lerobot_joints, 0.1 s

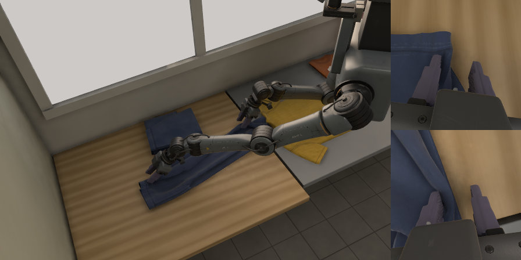R joints 5 -2 -28 107 -6 -86 -2, 478 -6 33, 39 21 -90, 58 -81 6, 40. L joints 53 8 -8 29 15 -41 19, 800 412 37, 60 36 -71, 51 -86 -1, 40. Torso joints 403. Base. Camera 202 1236 1355, 27 -63 -73, -95 -30 -9
{"right_j1.pos": 4.8, "right_j2.pos": -2.2, "right_j3.pos": -27.9, "right_j4.pos": 107.3, "right_j5.pos": -5.9, "right_j6.pos": -86.3, "right_j7.pos": -2.5, "right_grip.pos": 42, "left_j1.pos": 52.7, "left_j2.pos": 8.2, "left_j3.pos": -8.3, "left_j4.pos": 28.7, "left_j5.pos": 15.3, "left_j6.pos": -41.2, "left_j7.pos": 18.9, "left_grip.pos": 42, "t1.pos": 403.2, "forward.pos": 0.0, "left.pos": 0.0, "turn_left.pos": 0.0}

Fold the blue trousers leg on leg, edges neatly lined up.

{"right_j1.pos": 6.0, "right_j2.pos": -0.3, "right_j3.pos": -29.1, "right_j4.pos": 107.1, "right_j5.pos": -4.5, "right_j6.pos": -85.8, "right_j7.pos": -0.4, "right_grip.pos": 42, "left_j1.pos": 52.4, "left_j2.pos": 7.8, "left_j3.pos": -8.5, "left_j4.pos": 29.4, "left_j5.pos": 15.1, "left_j6.pos": -41.0, "left_j7.pos": 18.7, "left_grip.pos": 42, "t1.pos": 403.3, "forward.pos": -0.1, "left.pos": 0.2, "turn_left.pos": 0.0}
